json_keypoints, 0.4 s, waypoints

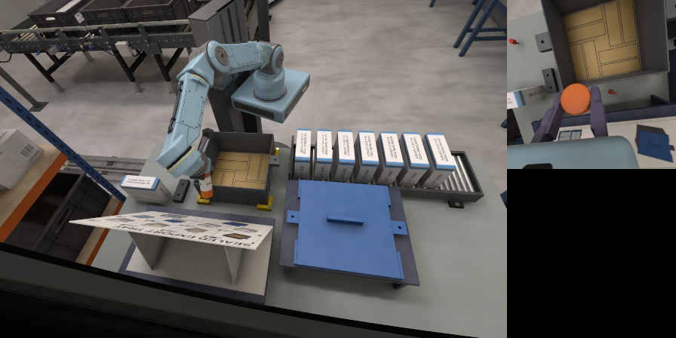R 165 -580 235, -18 44 -88, 93 36 -1, 37. Base. Camera 569 -849 813, -38 46 -80, 85 51 -12
{"arm": {"points": [186.1, -632.8, 340.7, 138.2, -590.0, 235.5, 191.4, -569.2, 235.2]}, "base": [0.0, 0.0, 0.000]}

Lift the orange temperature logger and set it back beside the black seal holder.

{"arm": {"points": [179.5, -631.7, 348.6, 146.5, -582.0, 244.0, 165.2, -573.9, 243.9]}}
